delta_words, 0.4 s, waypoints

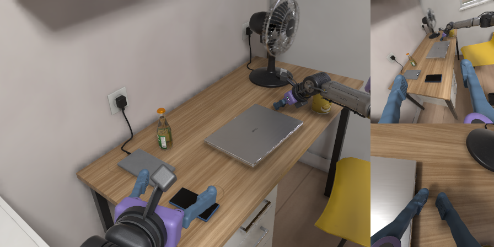R 313 708 1140, -39 70 59, 84 0 55, 16. L -47 389 395, 31 29 91, 94 7 -34, 100. Camera 743, -5 56 83, 100 8 0

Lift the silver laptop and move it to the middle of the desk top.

R left 10 down 15 near 10 tipaway 0 close 15 L right 0
